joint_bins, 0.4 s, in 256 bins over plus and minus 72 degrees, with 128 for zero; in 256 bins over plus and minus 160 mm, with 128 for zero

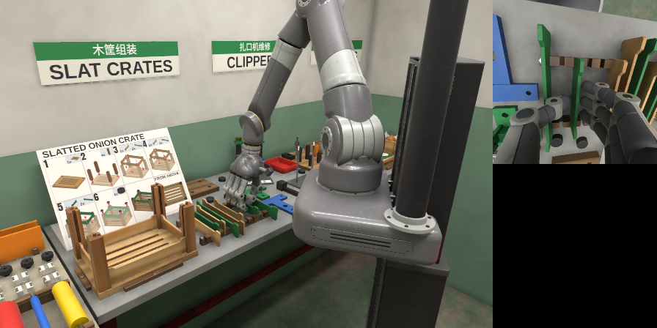R joints 64 31 28 132 -20 24 -92, 392 -208 41, 10 12 -99, 50 85 16, 18, tips 0 -21 176, 30 20 178, 0 20 178, -30 20 178. Torso joints 762. Base. Camera 54 801 570, 29 -89 -34, -95 -31 0

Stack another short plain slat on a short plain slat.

138 120 141 128 135 139 119 22 128 134 126 128 125 127 128 125 127 128 126 127 128 128 128 128
